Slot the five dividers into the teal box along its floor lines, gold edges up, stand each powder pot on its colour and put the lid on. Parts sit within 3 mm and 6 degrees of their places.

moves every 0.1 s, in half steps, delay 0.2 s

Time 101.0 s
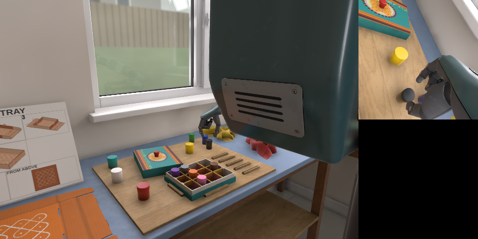C516 R529586499500600499401500514025t515519624i515574625m507544574r490540566l479539559e602522434

R500506498
R500512500500498500500
R500524500
R500532498
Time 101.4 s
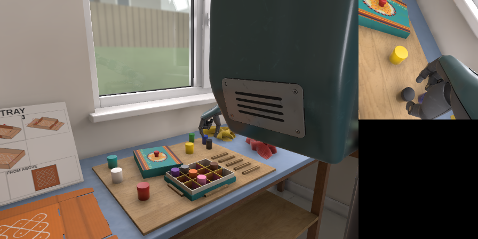C516 R529587499500600499401500514025t515519624i515574625m507544574r490540566l479539559e602522434

R500528496
R500514496500500500500
R498504496
hold
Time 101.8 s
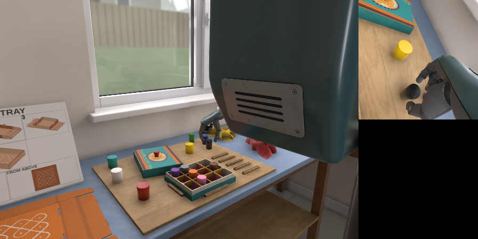C516 R529593499500600499401500513025t515519624i515574625m507544574r490540566l479539559e599524434

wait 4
R500496498
hold
R500496496
hold
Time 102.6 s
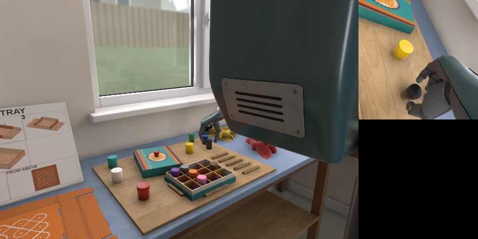C516 R529593499500600499401500513025t515519624i515574625m507544574r490540566l479539559e599525434

hold
Rt500503500i500498500
Rt500505500i500496500
hold
Rt500504500i500496500
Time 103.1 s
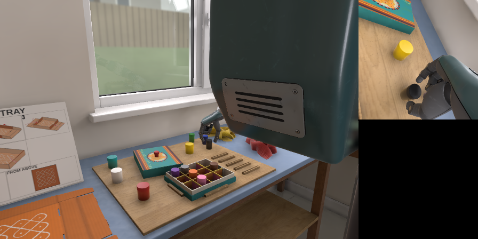C516 R529593499500600499401500513023t515520624i515573625m507544574r490540566l479539559e599525434

Rt500503500i500496500
Rt500503500i500496500
Rt500504500i500496500
Rt500504500i500496500
Rt500501500i500499500
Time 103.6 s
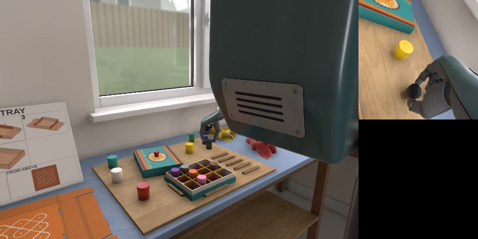C516 R529593499500600499401500513016t515525624i515568625m507544574r490540566l479539559e599525434

Rt500505499i500495499m500500499r500500499l500500499
R498496498t501508498i501492498m500500497r500500497l501500497
R498488498
R497472492t500509498i501491498m500500497r500500497l501501497e510484503
R493444475m500500497r500500497e530470501
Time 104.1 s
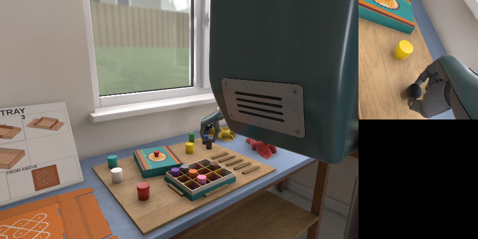C516 R529593499500600499401500513013t515527624i515566625m507544573r490540564l479539558e599525434

R483422452m500500497l500500498
R469426416m500500497r500500497l500500498
R457448389
R453474374m500500497r500501497l500501498
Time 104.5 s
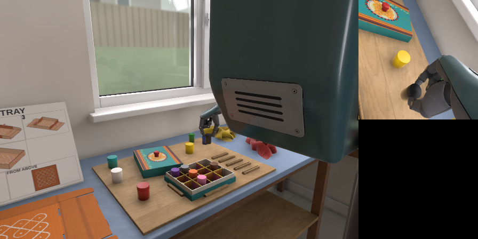C516 R528583494500600499401500513013t515527624i515566625m507544569r490540561l479540555e605519434

R449490370498498502500
R450498368m500500497l500501498
R450500366m500501498r499501499
R452500366
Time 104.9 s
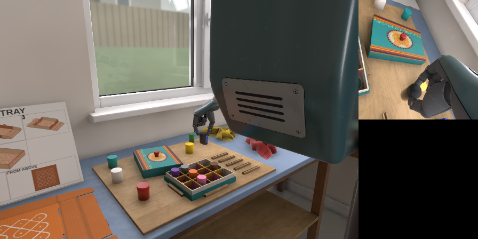C516 R519576470500600499401500513013t515527624i515566625m507544565r491541558l479540552e615515430

R452500368498500500500e488514503
R452502368r500501499l500501500
R451504372
R457516389
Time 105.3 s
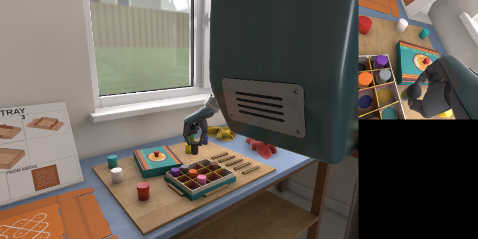C516 R510576442500600499401500513013t515527624i515566625m507545563r490542557l478541551e615517430

R467526412
R481524448
R493514475
hold
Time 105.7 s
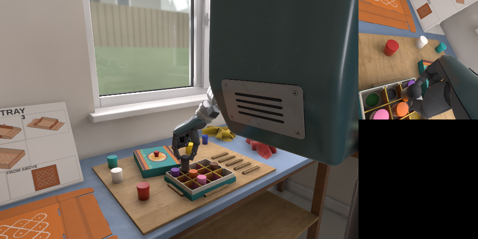C516 R502579419499600499401500513013t515527624i515566625m507545563r490542556l478542551e608526429

hold
hold
hold
hold
R498500498
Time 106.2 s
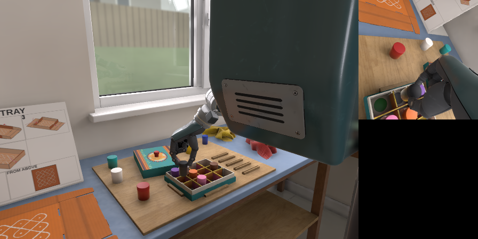C516 R501581416499600499401500513013t515527624i515566625m507545563r490542556l478542551e607528429

hold
R500500498
R500500498
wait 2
R500502498
R500508496502500500500
R500522496
R500534496502500502500
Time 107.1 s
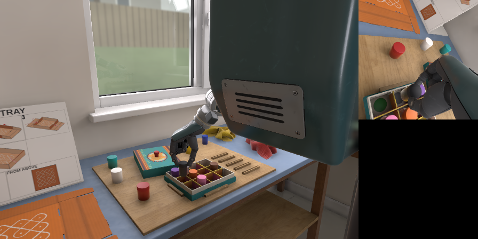C516 R501582417499600499401499513013t515527624i515566625m507545563r490542556l478542551e607529429

R500540498
R500540498
R498530498
R500516498
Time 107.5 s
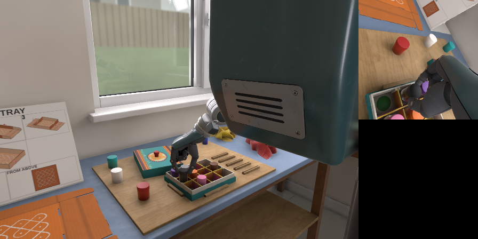C516 R501589416498600500401498513013t515527624i515566625m507545563r490542556l478542551e607531427

R500506498
hold
hold
R498498498500502498500t500506499i501493499
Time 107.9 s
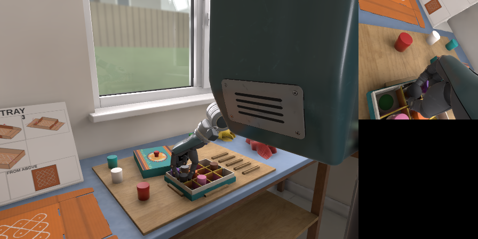C516 R501592416498600500401498513013t515527624i515566625m507545563r490542556l478542551e607533426

Rt500502500i500498500
Rt500499500i500501500
Rt500499500
Rt500498500i500502500
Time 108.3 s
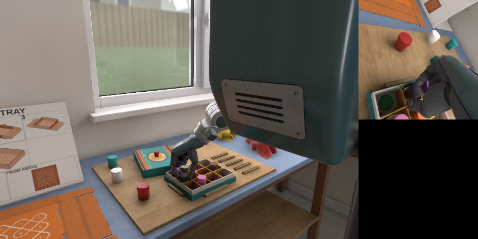C516 R501592416499600500401499514014t515526625i515566626m507545563r490542556l478542551e607533426

R500498498t500498500i500502500
R500488496t500495500i500506500m500500502r500499501l500499501
R500474500t500494500i500506500m500499505r500497503l500500503
R504468515m499500506r500499506l500499504
